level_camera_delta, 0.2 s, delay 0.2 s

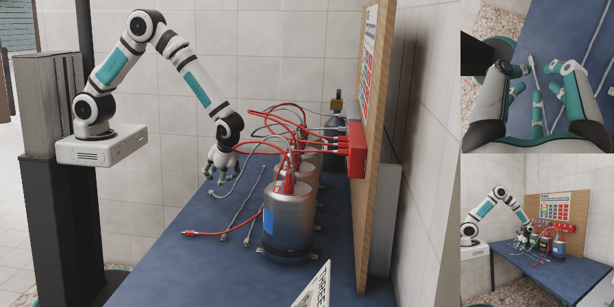R -35 534 1475, -14 84 52, 62 48 -61, 45, tips 0 -30 147, 30 -9 146, 18 25 146, -18 24 147, -30 -9 147. Base. Camera 635, 0 29 96, 100 0 0

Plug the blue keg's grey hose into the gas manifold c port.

R512525453490521517501i500500500m500500500r500500500l500500500 B500500500
